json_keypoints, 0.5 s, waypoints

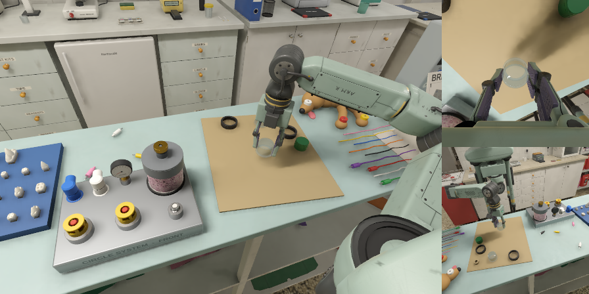R 638 -40 83, 1 0 -100, -60 -80 -1, 46. Base. Camera 192 255 558, 68 -24 -69, -28 -96 5
{"arm": {"points": [637.3, -40.4, 202.7, 658.3, -13.9, 82.9, 618.6, -66.5, 82.5]}, "base": [0.0, 0.0, 0.000]}

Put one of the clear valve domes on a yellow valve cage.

{"arm": {"points": [538.7, 119.8, 238.8, 554.8, 147.9, 118.9, 522.2, 92.4, 118.7]}}
